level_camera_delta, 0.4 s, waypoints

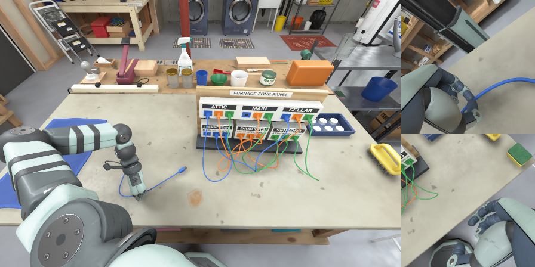R 496 330 102, -78 57 24, 62 72 30, 20, tips 14 17 90, 14 62 92, 5 37 62, -8 34 56. L -243 668 256, -1 100 0, -42 0 91, 0, tips 14 -32 91, 16 -43 92, 6 -38 52, -8 -36 47. Base. Head 31 49. Camera 678, 0 75 66, 100 0 0

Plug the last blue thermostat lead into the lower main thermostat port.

R500500500500500500499t500500500i500500500m500500499r500500500 L495500496500500500500t503484490i504515488m500500500r500501501 B500500500 E499500
